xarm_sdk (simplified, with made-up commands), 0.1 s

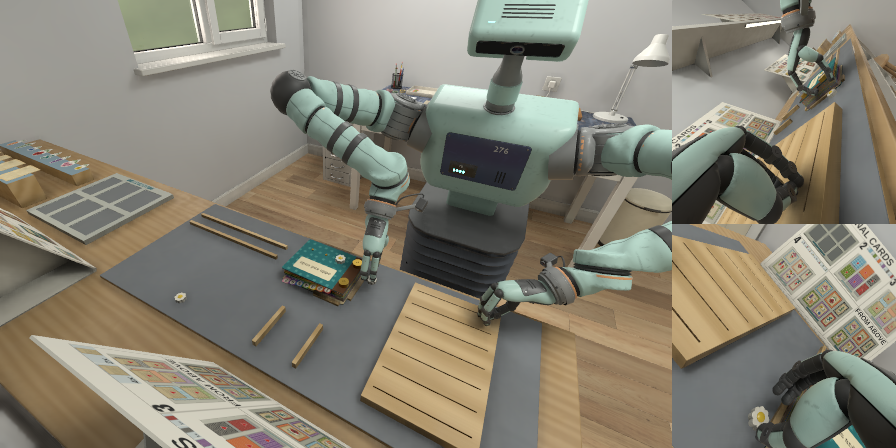R 474 -130 865, 0 0 -100, 100 10 0, 30, tips 13 18 105, 20 61 105, 5 61 106. L 481 97 858, 24 -34 -91, -51 76 -41, 0, tips 12 -36 99, 20 -40 103, 3 -36 103. Base. Camera 957 35 1345, -72 -38 -58, -48 88 2
right.set_servo_cartesian([474.2, -130.4, 865.0, -179.8, 0.1, 95.5])
right.set_gripper_position(316)
right.move_thumb(13.0, 18.2, 104.7)
right.move_index(20.1, 60.6, 105.0)
right.move_middle(4.9, 60.9, 105.6)
left.set_servo_cartesian([480.6, 96.6, 858.2, -155.7, 0.4, -146.0])
left.set_gripper_position(0)
left.move_thumb(12.0, -36.3, 99.1)
left.move_index(20.2, -39.6, 103.4)
left.move_middle(3.0, -35.8, 103.2)
base.move(0.0, 0.0, 0.0)

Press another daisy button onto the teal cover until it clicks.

right.set_servo_cartesian([475.0, -130.2, 863.9, -179.8, 0.0, 95.4])
right.set_gripper_position(321)
right.move_thumb(13.2, 18.3, 104.7)
right.move_index(20.1, 59.8, 105.0)
right.move_middle(4.8, 61.0, 105.6)
left.set_servo_cartesian([481.1, 96.1, 854.1, -155.9, 0.3, -146.1])
left.move_thumb(9.0, -33.3, 101.0)
left.move_index(19.8, -38.4, 102.5)
left.move_middle(1.0, -41.7, 106.6)
